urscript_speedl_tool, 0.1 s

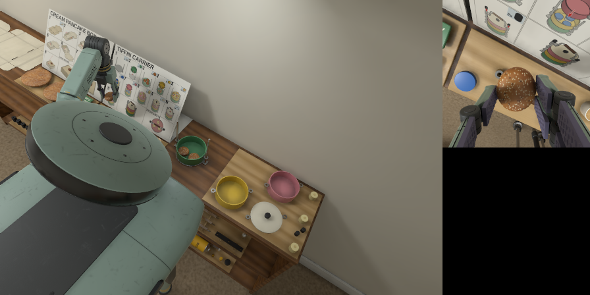R -372 886 906, 0 100 0, 100 0 -6, 44. Base. Camera 1037, 12 79 60, 99 -15 0

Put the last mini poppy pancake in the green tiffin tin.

speedl(in_tool([-0.057, 0.207, -0.081, 0.02, -0.02, 0.18]), a=5)
rq_move(163)
set_base([0.000, 0.000, 0.00])
